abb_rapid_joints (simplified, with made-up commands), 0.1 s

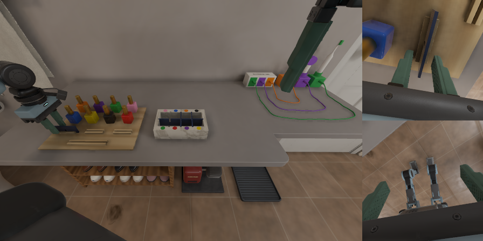R joints 161 26 -85 93 -53 108 -105, 422 -100 328, 0 0 -100, 0 -100 0, 110. L joints 114 94 -80 96 91 -91 -68, 395 606 38, 0 0 -100, -94 -35 0, 30. Torso joints 320. Base. Camera 219 30 407, 69 27 -67, 36 -93 0
T_ROB_R: MoveAbsJ [160.7,25.9,-85.1,93.2,-53.3,107.6,-105.3], v10, fine, tool0;
T_ROB_R: g_MoveTo 110.0;
T_ROB_L: MoveAbsJ [114.4,93.9,-79.9,95.7,90.8,-91.4,-67.5], v10, fine, tool0;
T_ROB_L: g_MoveTo 29.7;
Set_torso [319.6];
Set_base [0.0,0.0,0.0];

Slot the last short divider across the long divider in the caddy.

T_ROB_L: g_MoveTo 0.0;
Set_base [-0.1,0.0,0.0];
